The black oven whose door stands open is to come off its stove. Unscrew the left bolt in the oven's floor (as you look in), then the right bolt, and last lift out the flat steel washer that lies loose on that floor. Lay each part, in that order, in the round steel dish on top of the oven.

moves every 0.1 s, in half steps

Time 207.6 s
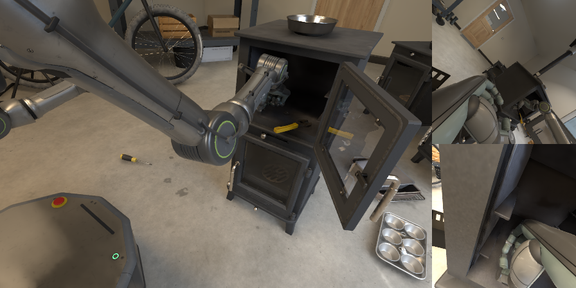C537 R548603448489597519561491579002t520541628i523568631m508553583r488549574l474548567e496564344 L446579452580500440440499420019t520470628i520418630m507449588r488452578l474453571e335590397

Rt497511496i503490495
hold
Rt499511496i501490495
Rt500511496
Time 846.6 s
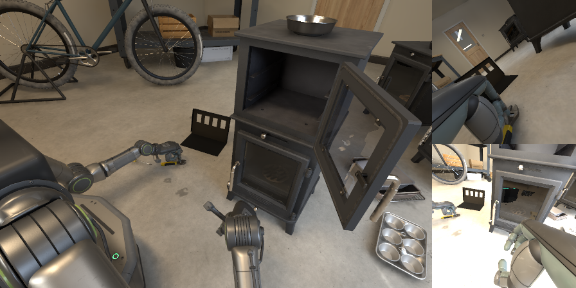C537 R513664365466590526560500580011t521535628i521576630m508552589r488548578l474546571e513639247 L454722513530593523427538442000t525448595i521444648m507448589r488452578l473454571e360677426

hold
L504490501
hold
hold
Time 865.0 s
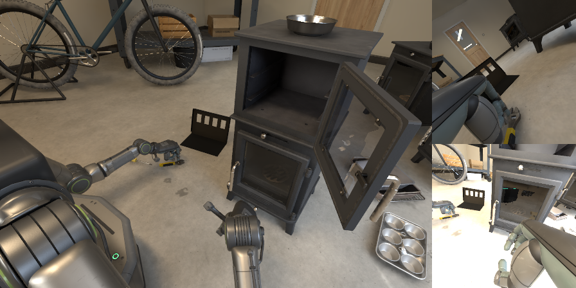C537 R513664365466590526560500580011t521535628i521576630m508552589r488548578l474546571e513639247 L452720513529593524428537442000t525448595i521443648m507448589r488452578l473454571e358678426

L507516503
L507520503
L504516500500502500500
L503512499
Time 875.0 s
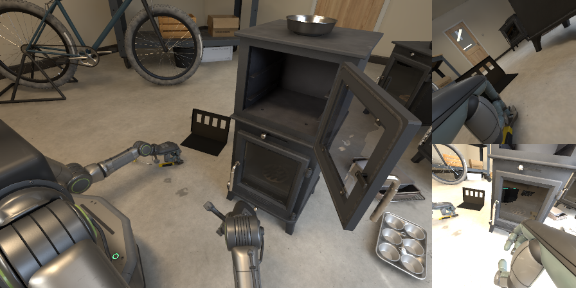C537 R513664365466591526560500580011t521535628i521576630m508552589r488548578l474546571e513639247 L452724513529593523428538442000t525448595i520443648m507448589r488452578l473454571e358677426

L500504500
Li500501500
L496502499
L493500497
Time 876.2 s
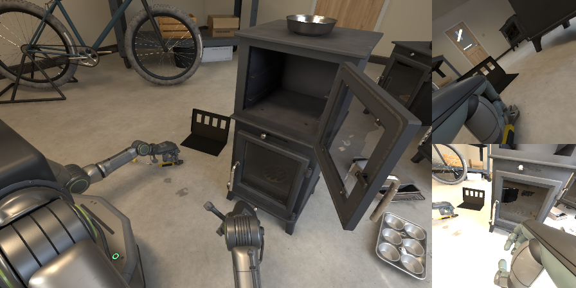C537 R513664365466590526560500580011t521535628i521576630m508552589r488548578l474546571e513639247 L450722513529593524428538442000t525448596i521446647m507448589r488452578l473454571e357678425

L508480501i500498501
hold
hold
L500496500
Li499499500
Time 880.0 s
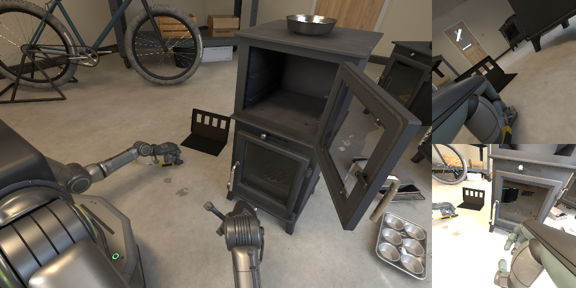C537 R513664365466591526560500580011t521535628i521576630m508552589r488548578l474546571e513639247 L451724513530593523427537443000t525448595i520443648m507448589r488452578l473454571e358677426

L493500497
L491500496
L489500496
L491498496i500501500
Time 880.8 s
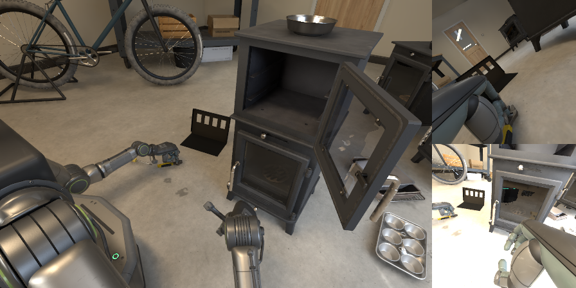C537 R513664365466590526560500580011t521535628i521576630m508552589r488548578l474546571e513639247 L449723512530593523427537442000t525448595i520443648m507448589r488452578l473454571e356678425

L507474503i500501500
L506480502
Li500499500
hold
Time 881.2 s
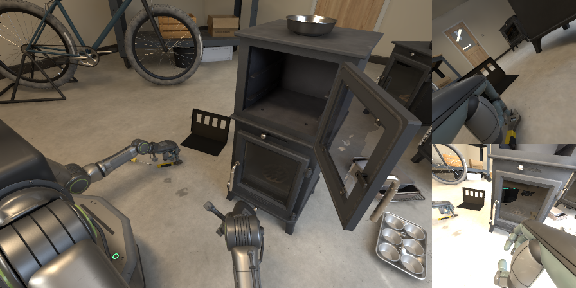C537 R513664365466590526560500580011t521535628i521576630m508552589r488548578l474546571e513639247 L450720513529593523427537442000t525448595i521444648m507448589r488452578l473454571e357678426

hold
Li500501500
Li500500501
L495490509502498501500
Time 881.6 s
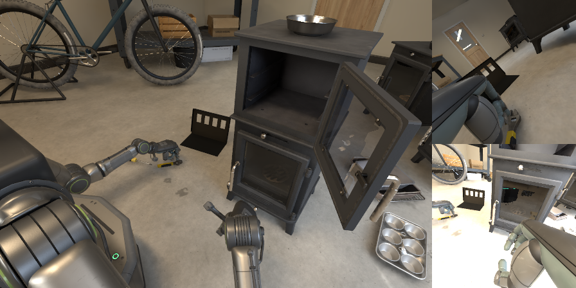C537 R513664365466590526560500580011t521535628i521576630m508552589r488548578l474546571e513639247 L450720513530593523427537443000t525448595i520443648m507448589r488452578l473454571e357678426

L482478525
L470472540502490505500
L464476550504480512500
L461486552504472519500
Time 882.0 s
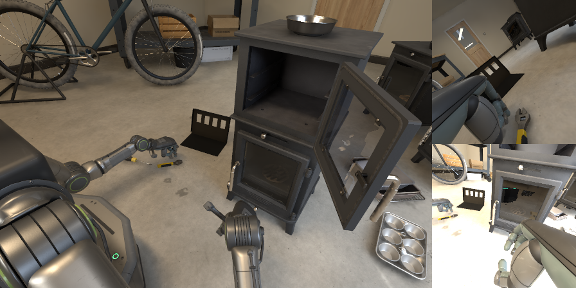C537 R513664365466591526560500580011t521535628i521576630m508552589r488548578l474546571e513639247 L447717518526593525429536440000t525448595i521444648m507448589r488452578l473454571e355677429

L462492554507466522500
L460496555506464524500
L461496558508462524500
L461496558507462526500
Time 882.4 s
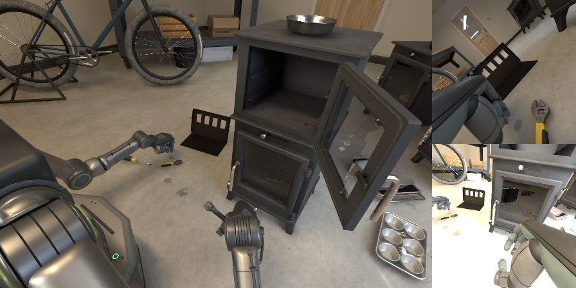C537 R513664365466591526560500580011t521535628i521576630m508552589r488548578l474546571e513639247 L440716527510595531437530428000t525448595i521444648m507448589r488452578l473454571e358675431

L459496557507462526500
L462496556507462526500
L462496556510462525500
L466496551509466523500
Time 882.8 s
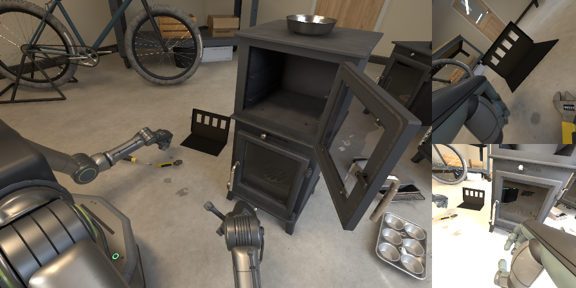C537 R513664365466591526560500580011t521535628i521576630m508552589r488548578l474546571e513639247 L432716536491594534449525417000t525448595i521444648m507448589r488452578l473454571e364670436

L471496542507472520500
L478496530505480515500
hold
hold
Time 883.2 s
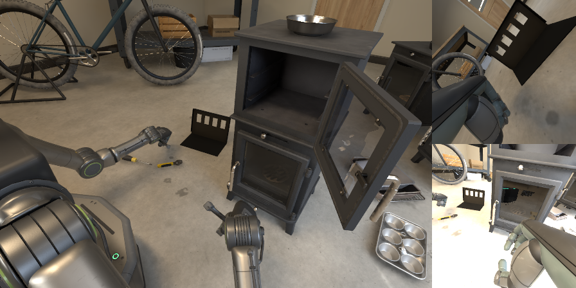C537 R513664365466591526560500580011t521535628i521576630m508552589r488548578l474546571e513639247 L428716542478591535458523412000t525448595i521444648m507448589r488452578l473454571e369666439

hold
hold
L511502483498508493500
L522504465496518488500
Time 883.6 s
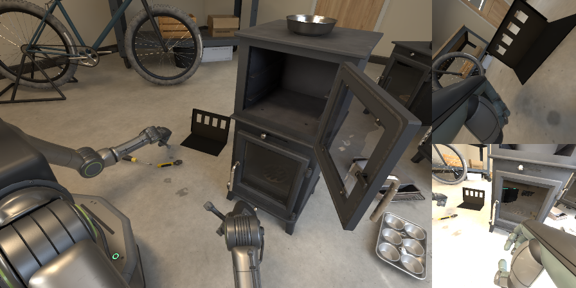C537 R513664365466590526560500580011t521535628i521576630m508552589r488548578l474546571e513639247 L428715542478591535458523412000t525448595i521444648m507448589r488452578l473454571e369666439

L533506446494528481500
L539508436493534478500
L543508431495538474500
L544510429493538474500
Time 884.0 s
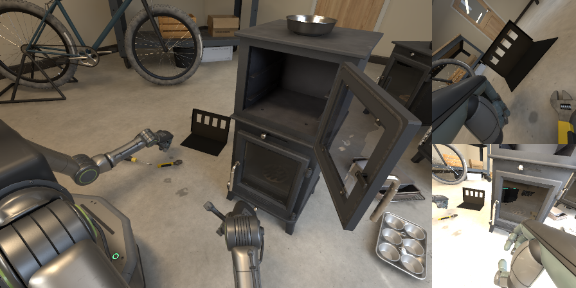C537 R513664365466590526560500580011t521535628i521576630m508552589r488548578l474546571e513639247 L435717533493594534447526420000t525448595i521444648m507448589r488452578l473454571e364672433

L544510429493540474500
L546510430493540474500
L546510430494540472500
L544510433493538474500
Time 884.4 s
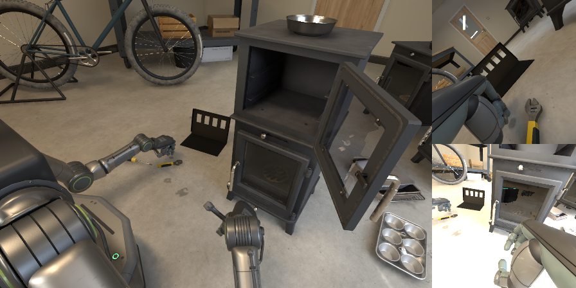C537 R513664365466590526560500580011t521535628i521576630m508552589r488548578l474546571e513639247 L443719521513594531434531431000t525448595i521444648m507448589r488452578l473454571e359677427

L537508443492532476500
L530506456494526481500
L518502470
L510500485497510492500
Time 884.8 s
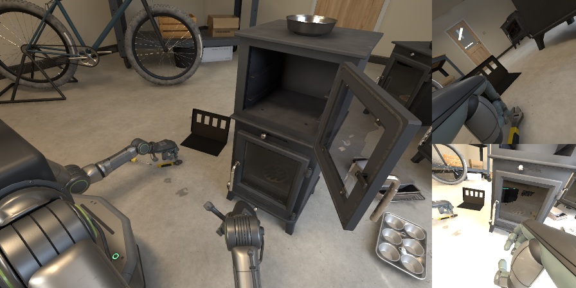C537 R513664365466590526560500580011t521535628i521576630m508552589r488548578l474546571e513639247 L449720513527593525428537441000t525448595i521444648m507448589r488452578l473454571e357679425

hold
hold
hold
hold
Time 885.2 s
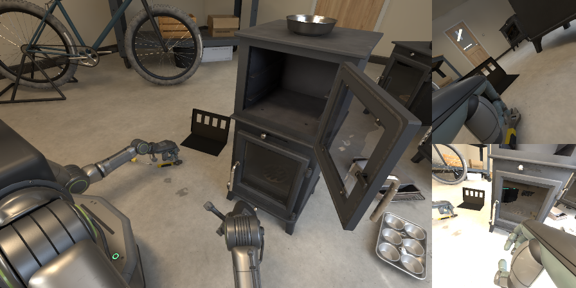C537 R513664365466590526560500580011t521535628i521576630m508552589r488548578l474546571e513639247 L449720512529593523427537442000t525448595i521444648m507448589r488452578l473454571e356678425

L498508499
L497518501
L498522499
L498518499501502498500
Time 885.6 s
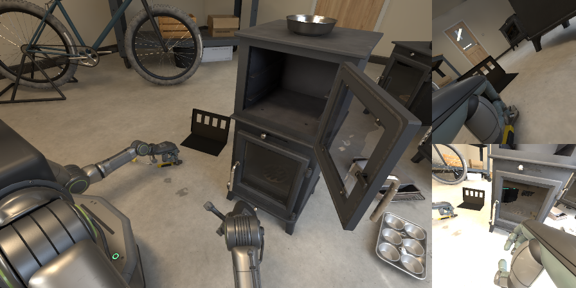C537 R513664365466590526560500580011t521535628i521576630m508552589r488548578l474546571e513639247 L449723512529593523427537442000t525448595i521444648m507448589r488452578l473454571e356678425

L500512500
L498510499
L500506500500500500500
L500502500
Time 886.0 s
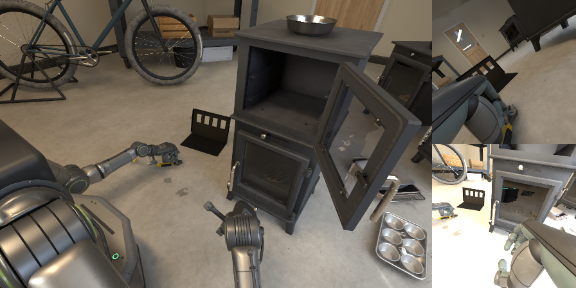C537 R513664365466591526560500580011t521535628i521576630m508552589r488548578l474546571e513639247 L449724512530593523427538443000t525448595i521444648m507448589r488452578l473454571e356678425

L504502501
L507502503
L512502502
L512502502i499498501
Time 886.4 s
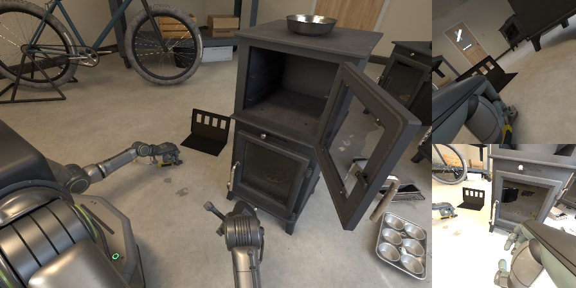C537 R513664365466591526560500580011t521535628i521576630m508552589r488548578l474546571e513639247 L450724513530593523427538443000t525448595i521445648m507448589r488452578l473454571e357678426

L510500502i499497501
L508498501
L504490501i499498501
L500482500
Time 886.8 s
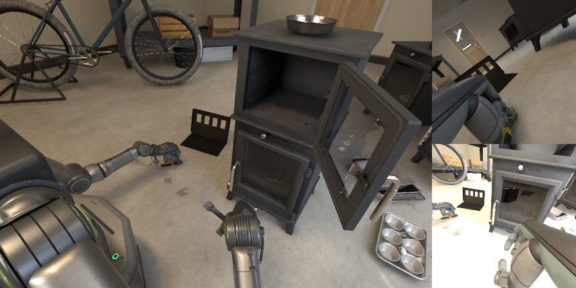C537 R513664365466590526560500580011t521535628i521576630m508552589r488548578l474546571e513639247 L451724513529593523427537443000t525448595i520442648m507448589r488452578l473454571e358678426

L493476497
L485474494i500499500
L487480495i500499500
Li500499500
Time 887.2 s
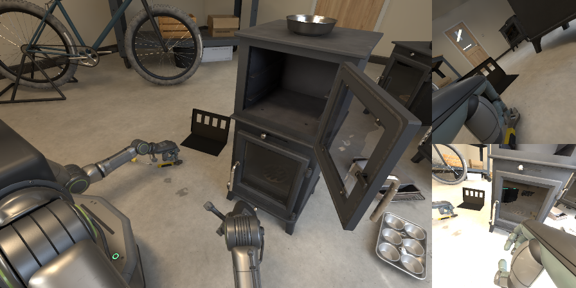C537 R513664365466590526560500580011t521535628i521576630m508552589r488548578l474546571e513639247 L449720512529593523427537443000t525448596i521445647m507448589r488452578l473454571e356678425

hold
L498498499i500498501
hold
hold
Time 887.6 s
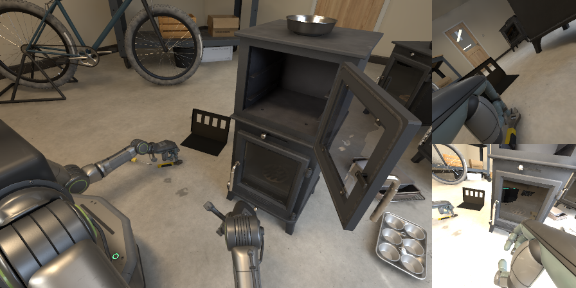C537 R513664365466591526560500580011t521535628i521576630m508552589r488548578l474546571e513639247 L449720512529593523427537443000t525448596i521444648m507448589r488452578l473454571e356678425

hold
L487484518500498500500
L474474535501494503500
L464470549503486510500
L463480552504476517500
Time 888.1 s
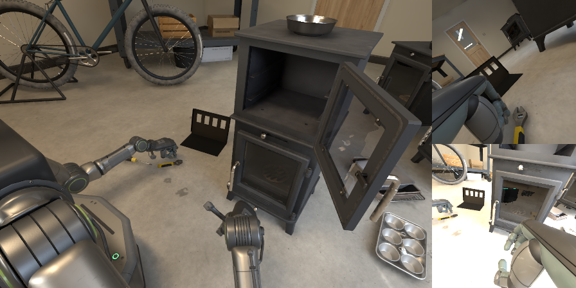C537 R513664365466590526560500580011t521535628i521576630m508552589r488548578l474546571e513639247 L446718516527593524428537441000t525448596i521444648m507448589r488452578l473454571e354678428

L464488555505468521500
L463492557507462522500
L461494558506462524500
L463494559508460524500
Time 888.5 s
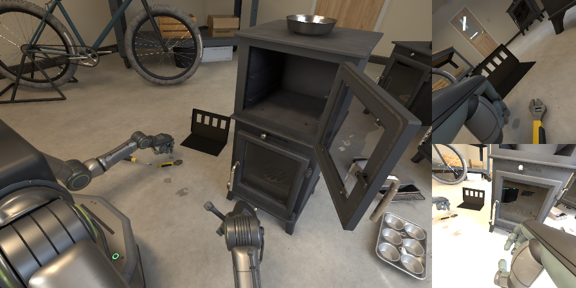C537 R513664365466590526560500580011t521535628i521576630m508552589r488548578l474546571e513639247 L439717525512595530436530429000t525448596i521444648m507448589r488452578l473454571e357675430

L463494559508460524500
L463496557508460524500
L463494557508462524500
L464496555508464524500
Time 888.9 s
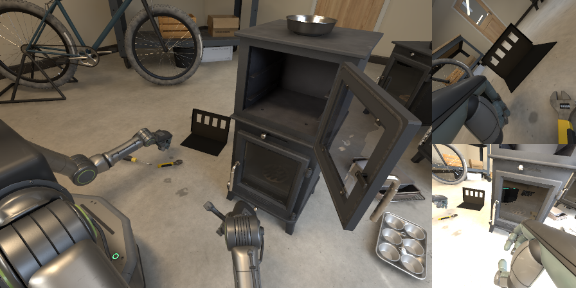C537 R513664365466591526560500580011t521535628i521576630m508552589r488548578l474546571e513639247 L432716535493594533449525418000t525448596i521444648m507448589r488452578l473454571e363671435

L469494548507468522500
L475496538506474517500
L484496524
hold
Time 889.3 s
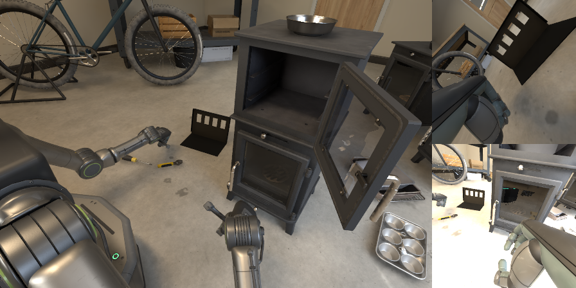C537 R513664365466591526560500580011t521535628i521576630m508552589r488548578l474546571e513639247 L427716542479592534459523412000t525448595i521444648m507448589r488452578l473454571e368666439

hold
hold
hold
L511502483498508495500
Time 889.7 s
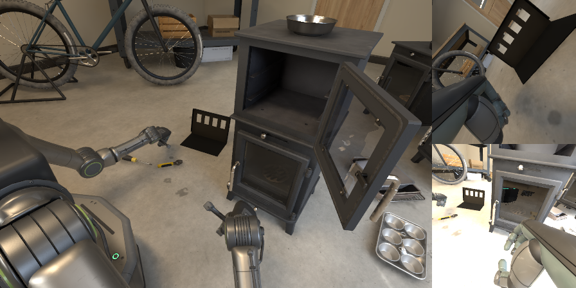C537 R513664365466590526560500580011t521535628i521576630m508552589r488548578l474546571e513639247 L427716542477591534460523411000t525448595i521444648m507448589r488452578l473454571e369666439

L524504464498518489500
L536506445496530481500
L542506435495536479500
L543508431494538476500
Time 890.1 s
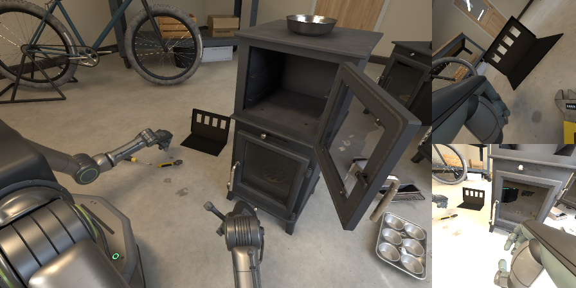C537 R513664365466590526560500580011t521535628i521576630m508552589r488548578l474546571e513639247 L433717534491593535449525418000t525448595i521444648m507448589r488452578l473454571e365671434

L546508430493540474500
L547510428493540474500
L548510429493542474500
L548510430493540474500
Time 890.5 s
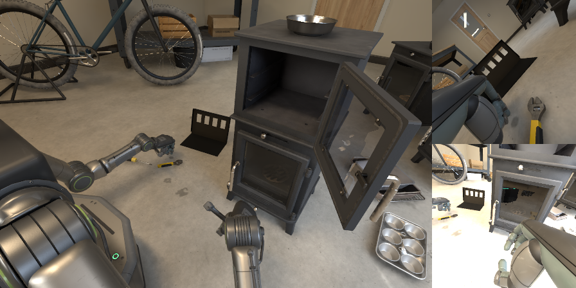C537 R513664365466590526560500580011t521535628i521576630m508552589r488548578l474546571e513639247 L442719523510594531436530429000t525448595i521444648m507448589r488452578l473454571e360676428

L546510434493540474500
L539506442494534476500
L530506454494528481500
L520502471
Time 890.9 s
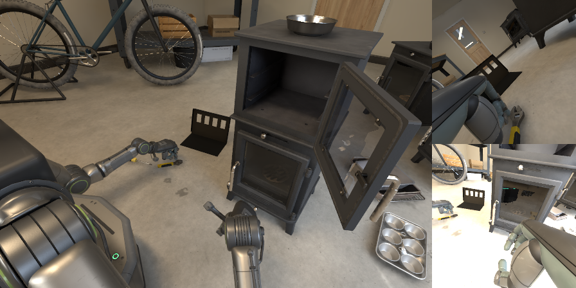C537 R513664365466590526560500580011t521535628i521576630m508552589r488548578l474546571e513639247 L449720513526593526428536441000t525448595i521444648m507448589r488452578l473454571e357678425

L510500485497510492500
hold
L501500498
hold
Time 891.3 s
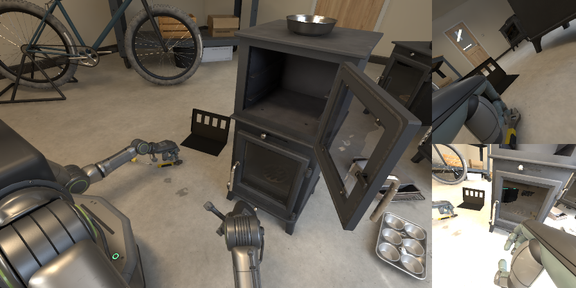C537 R513664365466590526560500580011t521535628i521576630m508552589r488548578l474546571e513639247 L450720512529593524427537442000t525448595i521444648m507448589r488452578l473454571e356679425

hold
L500508500
L497518501499500497500
L497522501
L497520501
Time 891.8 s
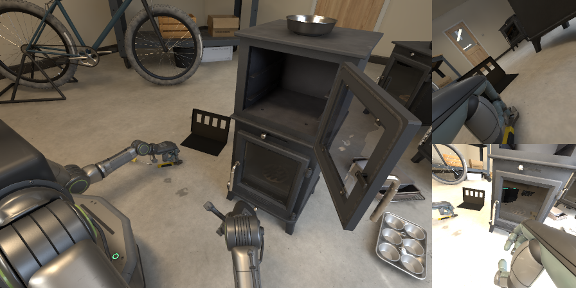C537 R513664365466590526560500580011t521535628i521576630m508552589r488548578l474546571e513639247 L449722512529593523427537442000t525448595i521444648m507448589r488452578l473454571e356678425

L500514500
L500510500
Li499499500
hold
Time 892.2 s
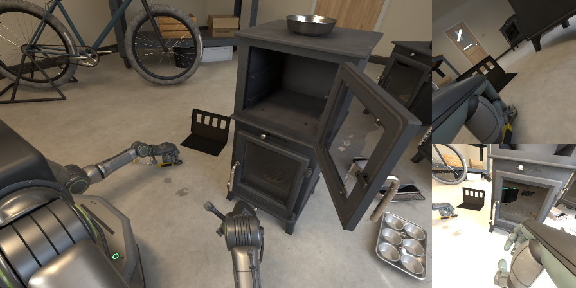C537 R513664365466591526560500580011t521535628i521576630m508552589r488548578l474546571e513639247 L449724512530593523428538442000t525448595i521444648m507448589r488452578l473454571e356678425

L504502500
L508502501i499497501
L510502502
L512502502
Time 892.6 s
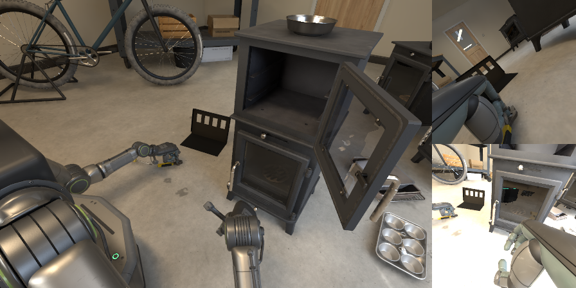C537 R513664365466590526560500580011t521535628i521576630m508552589r488548578l474546571e513639247 L450724513530593523428538442000t525448596i521444648m507448589r488452578l473454571e357678425

L509500504
L507498503
L504490501
L498484499
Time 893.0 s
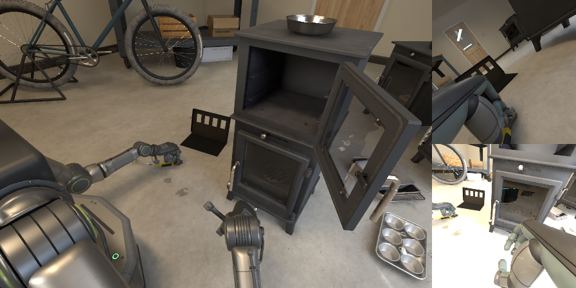C537 R513664365466590526560500580011t521535628i521576630m508552589r488548578l474546571e513639247 L452724513530593523428538442000t525448595i520443648m507448589r488452578l473454571e358677426

L491476496
L485474494i500501500
L487480495
hold
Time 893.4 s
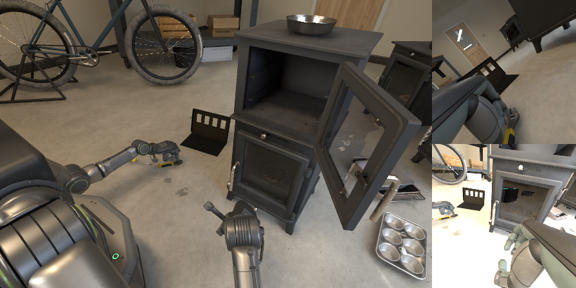C537 R513664365466590526560500580011t521535628i521576630m508552589r488548578l474546571e513639247 L450721512530593523428538442000t525448595i520443648m507448589r488452578l473454571e356678425

hold
hold
hold
L487484517499498502500
L475472533501496503500
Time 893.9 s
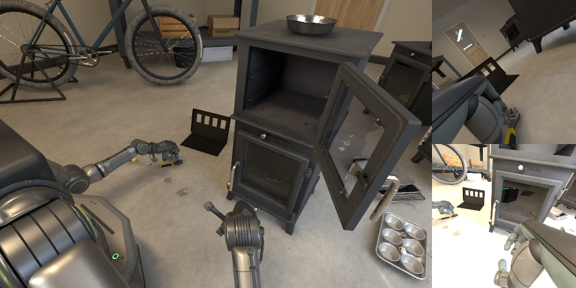C537 R513664365466591526560500580011t521535628i521576630m508552589r488548578l474546571e513639247 L449720512529593523428537442000t525448595i520443648m507448589r488452578l473454571e356678425

L466470549503486510500
L462478554504476517500
L464486555505468521500
L462492556506464524500
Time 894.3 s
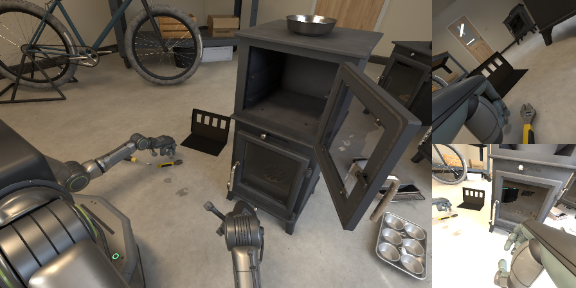C537 R513664365466590526560500580011t521535628i521576630m508552589r488548578l474546571e513639247 L443717521521594527431533436000t525448595i520443648m507448589r488452578l473454571e356677429

L461494558508462524500
L461494558508460524500
L463494559508460524500
L461496558508460524500
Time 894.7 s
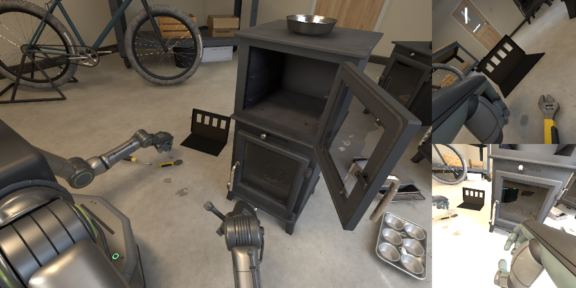C537 R513664365466591526560500580011t521535628i521576630m508552589r488548578l474546571e513639247 L436716530502595532442527423000t525448595i520443648m507448589r488452578l473454571e360674432

L463494557508462524500
L464496555508464524500
L469494548507468522500
L477496538506474517500
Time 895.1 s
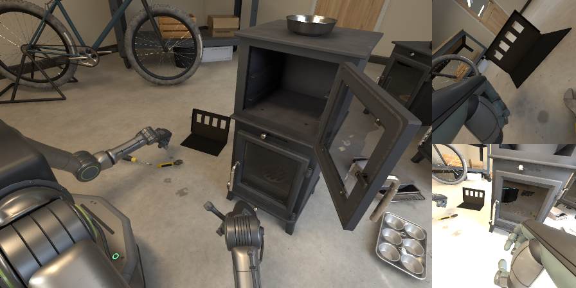C537 R513664365466591526560500580011t521535628i521576630m508552589r488548578l474546571e513639247 L430716539484593534455524414000t525448595i520443648m507448589r488452578l473454571e366668437

L484496524504484512500
hold
hold
hold
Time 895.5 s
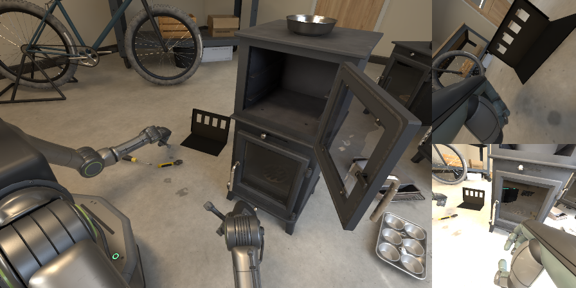C537 R513664365466591526560500580011t521535628i521576630m508552589r488548578l474546571e513639247 L427715542477591534460523411000t525448595i520443648m507448589r488452578l473454571e369666440

hold
R500496500 L500498500
R500492500e499498502 L500492500e502492501
R500484500e499490502 L500484500e502486501
R498476499e499482502 L500476500e502476501
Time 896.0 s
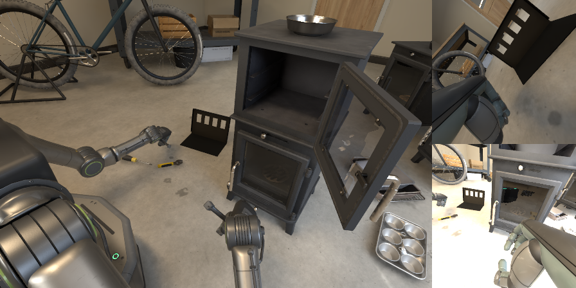C537 R513663365466590526560500580011t521535628i521576630m508552589r488548578l474546571e513638247 L427715542477591534460523411000t525448595i520443648m507448589r488452578l473454571e369665439

R498466499e497472501 L500468500e502468501
R498458499e497464501 L500460500e502458501
R500450500e497456501 L500450500e502450501
R500442500e499448502 L498442499e500446500
